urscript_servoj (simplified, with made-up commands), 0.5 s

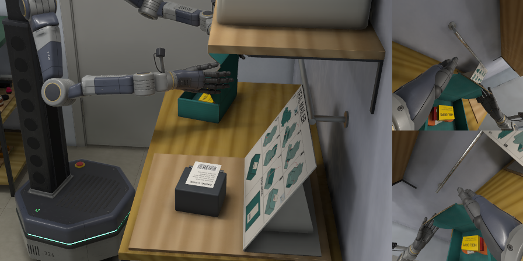R joints 40 38 -45 72 100 -48 21, 627 -110 203, 7 100 -5, 99 -8 -10, 29, tips 56 104 74, 27 143 97, 4 153 102, -17 145 97, -40 123 85. L joints 50 53 -76 70 134 -35 8, 630 108 203, 5 -100 -5, -99 -5 10, 30, tips 56 -104 74, 27 -144 97, 5 -154 102, -18 -145 97, -40 -123 85. Torso joints 550. Base. Camera 1168 -1783 985, -28 82 -50, 95 32 1
right: servoj([0.7013, 0.6562, -0.7851, 1.2584, 1.7402, -0.8416, 0.3582])
right: rq_move(178)
right: set_thumb([0.056, 0.104, 0.074])
right: set_index([0.027, 0.143, 0.097])
right: set_middle([0.004, 0.153, 0.102])
right: set_ring([-0.017, 0.145, 0.097])
right: set_little([-0.040, 0.123, 0.085])
left: servoj([0.8752, 0.9296, -1.3301, 1.2215, 2.3344, -0.6055, 0.1355])
left: rq_move(175)
left: set_thumb([0.056, -0.104, 0.074])
left: set_index([0.027, -0.144, 0.097])
left: set_middle([0.005, -0.154, 0.102])
left: set_ring([-0.018, -0.145, 0.097])
left: set_little([-0.040, -0.123, 0.085])
set_torso([0.550])
set_base([0.000, 0.000, 0.0000])

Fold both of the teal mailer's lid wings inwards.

right: servoj([0.7590, 0.5308, -0.9012, 1.4642, 1.5005, -0.6276, 0.5850])
right: rq_move(179)
right: set_middle([0.005, 0.154, 0.102])
left: servoj([0.9516, 0.9053, -1.4978, 1.4404, 2.2216, -0.2743, 0.2907])
left: set_index([0.027, -0.143, 0.098])
left: set_middle([0.005, -0.153, 0.102])
left: set_ring([-0.017, -0.145, 0.097])
left: set_little([-0.040, -0.122, 0.086])
